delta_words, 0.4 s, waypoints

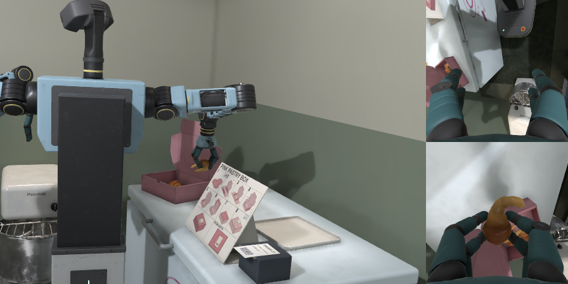R -9 438 1935, -3 99 11, -96 0 -27, 26, tips 19 -21 131, 19 21 131, -19 21 131, -19 -20 131. L -610 304 1744, 38 92 8, -90 38 -20, 112, tips 19 66 131, 19 -66 131, -19 -66 131, -19 66 131. Base. Camera 612, 1 17 99, 100 -6 0

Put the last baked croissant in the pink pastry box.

R left 105 down 53 away 67 ccw 26 close 2t500501500i500499500m500498500r500502500 L right 0t500500500i500501500m500501500r500500500 B500500500
